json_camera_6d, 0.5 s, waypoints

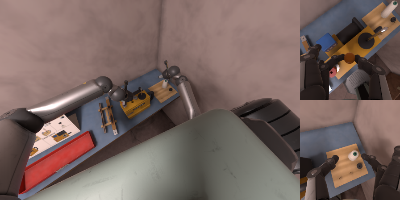R 127 -214 858, -10 -16 98, 93 -36 3, 58, tips 0 -39 145, 23 103 129, 0 37 147, -23 102 129. L -140 -17 727, 9 6 99, 99 11 -10, 20, tips 0 19 144, 23 -78 145, 0 -19 146, -23 -78 145. Base. Camera 842, 0 -52 -85
{"right": {"position": [0.127, -0.214, 0.858], "rotation": [-0.349, -0.918, -0.186, 0.932, -0.361, 0.034], "gripper": 0.058, "thumb": [0.000, -0.039, 0.145], "index": [0.023, 0.103, 0.129], "middle": [0.000, 0.037, 0.147], "ring": [-0.023, 0.102, 0.129]}, "left": {"position": [-0.140, -0.017, 0.727], "rotation": [0.113, -0.992, 0.048, 0.989, 0.109, -0.095], "gripper": 0.020, "thumb": [0.000, 0.019, 0.144], "index": [0.023, -0.078, 0.145], "middle": [0.000, -0.019, 0.146], "ring": [-0.023, -0.078, 0.145]}, "base": [0.000, 0.000, 0.000]}

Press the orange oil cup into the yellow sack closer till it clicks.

{"right": {"position": [0.149, -0.216, 0.945], "rotation": [0.049, -0.999, -0.005, 0.998, 0.049, -0.050], "gripper": 0.059, "thumb": [0.000, -0.039, 0.144], "index": [0.023, 0.103, 0.129], "middle": [0.000, 0.038, 0.147], "ring": [-0.023, 0.102, 0.130]}, "left": {"position": [-0.139, -0.010, 0.737], "rotation": [0.127, -0.991, 0.050, 0.989, 0.123, -0.082], "gripper": 0.005, "thumb": [0.000, -0.020, 0.119], "index": [0.023, -0.078, 0.145], "middle": [0.000, 0.035, 0.100], "ring": [-0.023, -0.078, 0.145]}, "base": [0.000, 0.000, 0.000]}
